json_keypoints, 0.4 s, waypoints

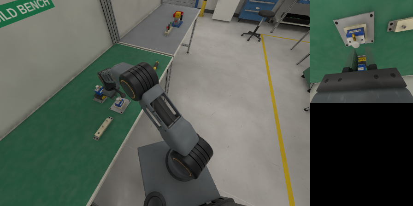R 545 290 117, 5 7 -100, -79 61 0, 22. Base. Camera 9 148 737, 55 -15 -82, -26 -97 0
{"arm": {"points": [539.0, 281.2, 236.3, 561.7, 276.7, 116.7, 528.3, 302.7, 116.9]}, "base": [0.0, 0.0, 0.000]}

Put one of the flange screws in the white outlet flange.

{"arm": {"points": [438.6, 379.5, 190.6, 455.4, 367.0, 70.6, 421.8, 392.8, 70.6]}}
